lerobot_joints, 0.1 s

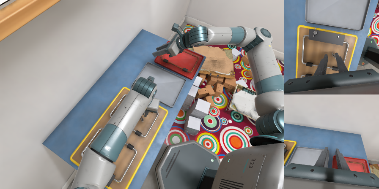R joints 88 69 -75 118 -115 72 49, 668 -389 129, 67 3 -74, 4 -100 0, 34. L joints 104 10 -95 97 -78 86 17, 547 -45 72, 1 0 -100, -93 -36 -1, 32. Torso joints 530. Camera 442 141 735, 22 -38 -90, -84 -55 3
{"right_j1.pos": 88.1, "right_j2.pos": 69.3, "right_j3.pos": -75.5, "right_j4.pos": 117.8, "right_j5.pos": -115.4, "right_j6.pos": 72.1, "right_j7.pos": 48.6, "right_grip.pos": 27, "left_j1.pos": 104.0, "left_j2.pos": 10.0, "left_j3.pos": -94.7, "left_j4.pos": 97.1, "left_j5.pos": -77.5, "left_j6.pos": 86.4, "left_j7.pos": 17.1, "left_grip.pos": 25, "t1.pos": 529.5}

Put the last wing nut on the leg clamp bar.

{"right_j1.pos": 88.1, "right_j2.pos": 69.3, "right_j3.pos": -75.5, "right_j4.pos": 117.7, "right_j5.pos": -115.4, "right_j6.pos": 72.1, "right_j7.pos": 48.6, "right_grip.pos": 27, "left_j1.pos": 104.2, "left_j2.pos": 11.6, "left_j3.pos": -95.1, "left_j4.pos": 100.2, "left_j5.pos": -76.9, "left_j6.pos": 85.7, "left_j7.pos": 25.9, "left_grip.pos": 25, "t1.pos": 529.6}
